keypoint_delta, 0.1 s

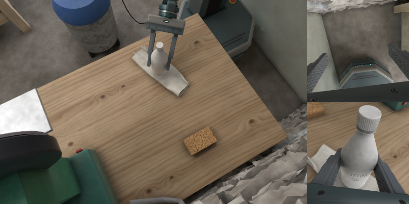R 7 675 346, -19 57 -80, -97 0 23, 61. L 736 605 369, 0 100 0, -88 0 -47, 128. Camera 765, -2 96 29, 100 2 0

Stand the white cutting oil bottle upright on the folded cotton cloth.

R500517500489500502512500496 L500500500500500500500500500
